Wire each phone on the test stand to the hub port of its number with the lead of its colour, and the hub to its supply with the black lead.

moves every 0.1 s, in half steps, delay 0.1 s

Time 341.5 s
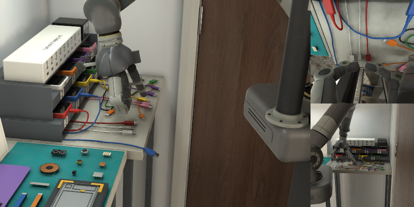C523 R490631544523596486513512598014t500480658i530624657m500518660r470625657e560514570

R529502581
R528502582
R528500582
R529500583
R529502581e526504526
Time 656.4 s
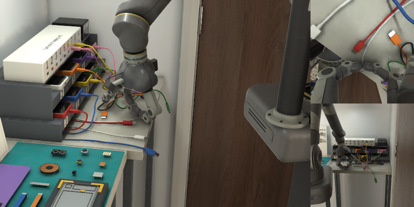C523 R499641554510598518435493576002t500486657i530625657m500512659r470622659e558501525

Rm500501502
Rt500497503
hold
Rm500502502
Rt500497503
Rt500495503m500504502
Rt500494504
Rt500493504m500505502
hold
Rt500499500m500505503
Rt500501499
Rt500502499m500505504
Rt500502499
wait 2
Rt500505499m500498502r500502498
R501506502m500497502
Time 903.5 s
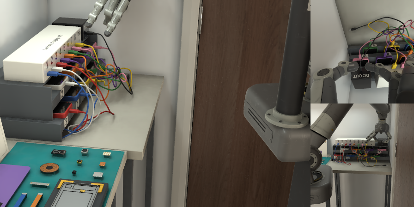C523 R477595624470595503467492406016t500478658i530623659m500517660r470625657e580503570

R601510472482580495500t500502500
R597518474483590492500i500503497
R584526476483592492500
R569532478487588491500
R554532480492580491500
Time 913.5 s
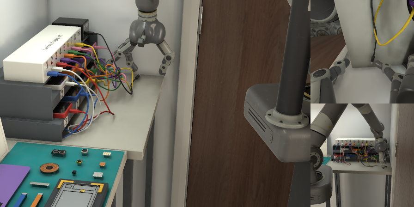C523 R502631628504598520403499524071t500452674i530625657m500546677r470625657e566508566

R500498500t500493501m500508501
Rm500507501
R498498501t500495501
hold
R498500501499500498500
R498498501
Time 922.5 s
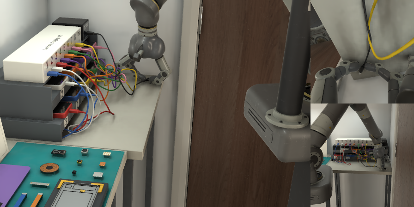C523 R502641625503598521407495536009t500482658i530624657m500514660r470625657e561511566

Rt500504500m500495500
Rt500504500m500495500
Rt500500499m500499499
Rt500503498i500497502m500494497r500498501
R501502502i500495504r500497503
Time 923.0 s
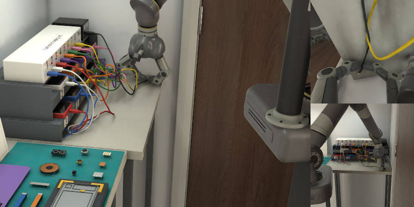C523 R502641625503598521407495536003t500485658i530624657m500511660r470624658e561511566

Rt500504498i500494505m500494497r500496503
Ri500494505m500493497r500492506
Rt500504498i500493505m500493496
Rt500505498i500492506m500492496r500492506
Rt500505497i500492506m500491495r500492505
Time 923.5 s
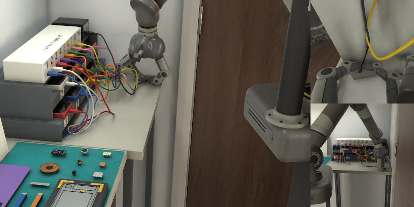C523 R502641626502598522407494536002t500485658i530617663m500510660r470615665e562511566

Rt500506497r500492505
Ri500492505m500490494r500493504
R502502499t500507497i500492505m500489494r500497502
R501502497499502498500t500507496m500488493r500499501
R501500494499506498500t500508496m500487493
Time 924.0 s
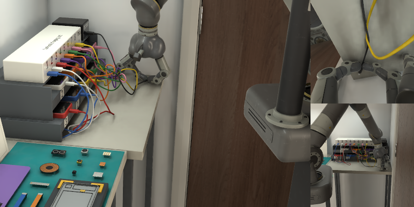C523 R502641625502598521407493537001t500486658i530613666m500510660r470607670e562510566

R501500490501508497500m500486492
R501502487500508496500t500509495i500494504
R501502487498508497500t500509495m500485491r500499501
R501502490499508498500t500509495i500494504m500487492r500498501
R500502493i500493504m500486492
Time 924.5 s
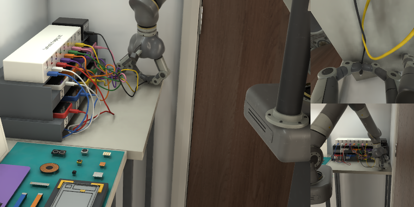C523 R502641623503598521411494544000t500487657i530612667m500507659r470606671e561510564

Rt500510494i500493505m500485491r500497501
Ri500493505r500498501
Rt500511494m500483490r500498502
R502504499t500512493i500494504m500483489r500498502
Rt500509494i500496502m500486491r500501500
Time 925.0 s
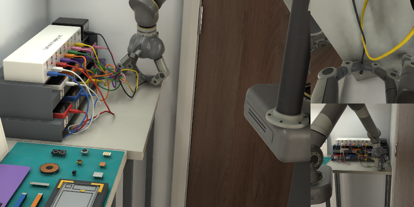C523 R502641622503598521411493545000t500487658i530611668m500507659r470603673e561510564

Rt500503497i500504497m500496496r500510493
R502502499t500495500i500510493m500507500r500520486
Rt500493501i500510493m500510501r500519486
Rt500493501i500511491m500511502r500513490
Ri500506495m500507501
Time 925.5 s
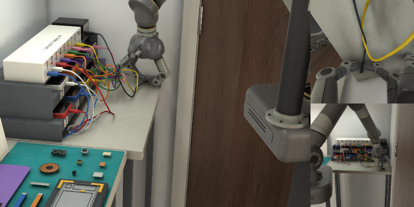C523 R502641622504598521411494545010t500482658i530622660m500515660r470622659e561510564

Rt500498500i500503497m500502500
hold
hold
hold
hold
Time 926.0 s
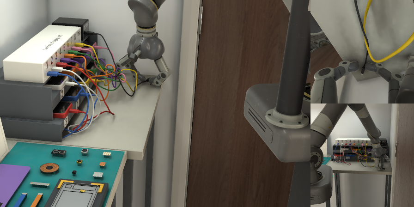C523 R502641622505598521411495545014t500480658i530624657m500517660r470624657e560510564

hold
R501500502500502500500
R505500504
R506500506500502500500
R504500507500504500500
hold
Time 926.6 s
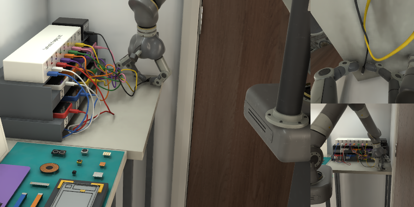C523 R503641623505598521411495546014t500480658i530625657m500517660r470624657e560510564

R501500502
hold
hold
hold
hold
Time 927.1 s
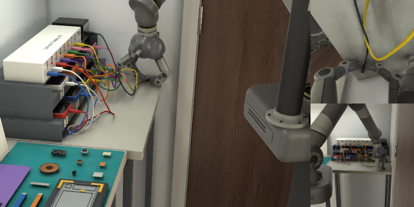C523 R503641624505598521412495547014t500480658i530625657m500517660r470624657e561510564

R500500500500490500500t500498500m500502500
R497500499500478500500r500501499
R497500499500472500500
R500500500500474500500
R502500503500486500500
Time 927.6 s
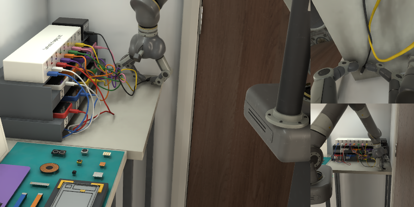C523 R502641623502598521405495532017t500479658i530625657m500519660r470625657e563509565

R505498508
R505498508500502500500r500499500
R505500508
R503500505500502500500
Rr500501500
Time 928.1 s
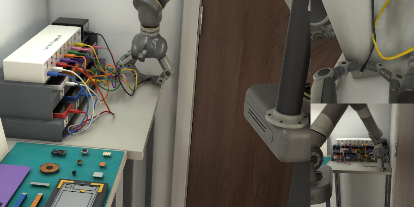C523 R503641625501598522404495529018t500478658i530625657m500519660r470624657e563510566

Rr500500501
Rr500500501
hold
hold
R502500503
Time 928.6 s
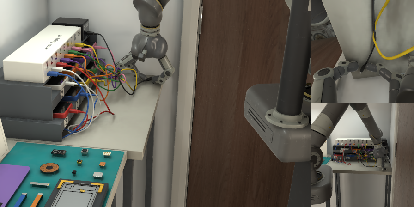C523 R503641625502598521405495529018t500478658i530625657m500519660r470624658e563510566

R503500505
R503500505
R502500503
hold
hold
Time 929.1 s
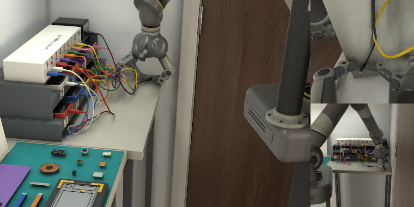C523 R504641626502598521405495529018t500478658i530625657m500519660r470623658e564510567

hold
hold
hold
R501500502500506500500t500505500m500495500
R501500502500510500500
R501502502500508500500t500505500m500495500
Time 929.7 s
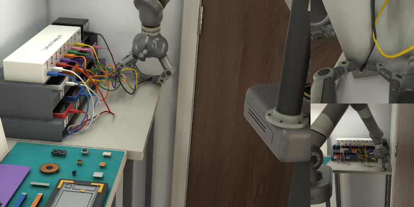C523 R504641627502598521405495532014t500480658i530625657m500517660r470623658e563510567

Rt500504500m500495500
Rt500503500m500495500
Rt500501499i500499501m500496498
Rt500501498i500496503m500495497r500499501
Rt500503498i500495505m500494497r500498502
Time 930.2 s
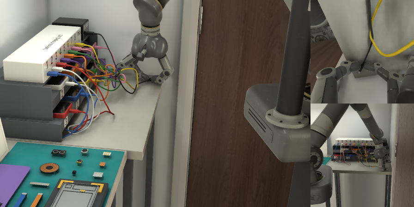C523 R504641627503598521406495534007t500483658i530624657m500513660r470623658e563510567

R500502500i500495505
Ri500496503r500498502
Ri500499501
hold
hold
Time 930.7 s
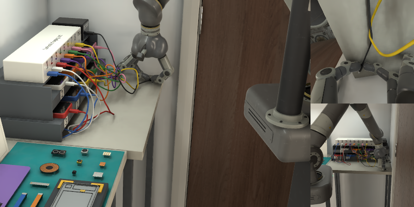C523 R504641627503598521406495534006t500483658i530618663m500512660r470620661e563510567

R500500500
R500496500
R502494499
R501492497
Rt500504498i500499500m500494497r500499500
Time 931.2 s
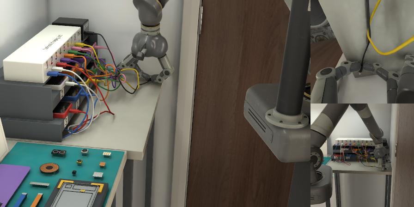C523 R504640627503598521406495534004t500484658i530620662m500512660r470620661e563510566

hold
Rt500505497i500499501m500493496r500499501
Ri500494504m500492496
hold
Rt500506497i500496503m500490495r500501499
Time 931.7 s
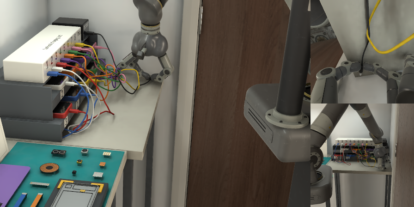C523 R504640626503598521406495534004t500485657i530615665m500511660r470617664e563509566

Rt500507497i500496502r500499501
hold
Rt500507496i500495503m500488493r500498501
R500498500t500508496i500496503
R503490501499500503500t500508495i500495503m500487492r500497502
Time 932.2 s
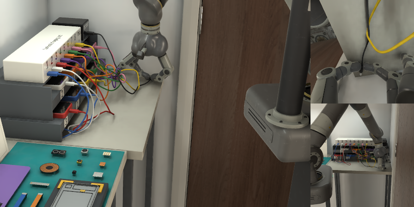C523 R504640626503598521406495534004t500485658i530610668m500512660r470615665e563509566

R506480499500498507500i500493504m500486492r500492505
R514470491499498510500i500492505m500487493
R518462487499496513500t500506496i500493504m500490494r500492505
R516452480497492518500t500507496i500493504m500488493r500492505
R513444475497486521500t500508495m500486492r500492505
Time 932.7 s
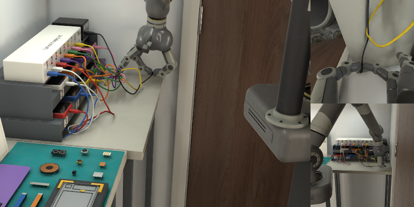C523 R506632624493598521406487532003t500485658i530600674m500512660r470606671e574501563

R506436472495476522500t500510494i500496502m500484490r500493504
R496432472494466520500t500511493m500482488r500496502
R481436477496450517500m500481488
R465444482500436512500t500512492i500500499m500480487
R458452486501430506500i500501499r500499500
